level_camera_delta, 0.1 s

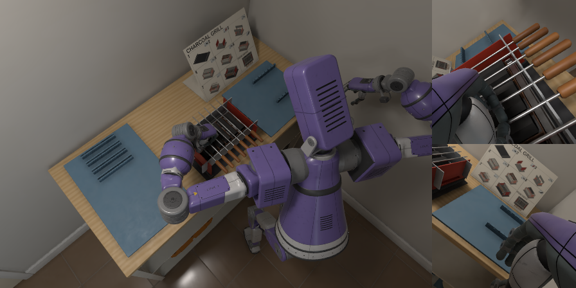R 575 969 714, 0 100 0, -75 0 66, 28, tips 15 25 124, 23 69 125, 6 68 125, -10 40 66. L -14 1105 572, 4 100 -4, -72 0 -69, 0, tips 18 -37 106, 19 -52 108, 7 -45 62, -10 -43 56. Base. Camera 1222, 1 89 46, 100 -1 0

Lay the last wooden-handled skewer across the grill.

R500500500500500500501t500500500i500500500m500500500r500500500 L500497500500500500501t500503500i500497500m500500500r500500500 B500500500
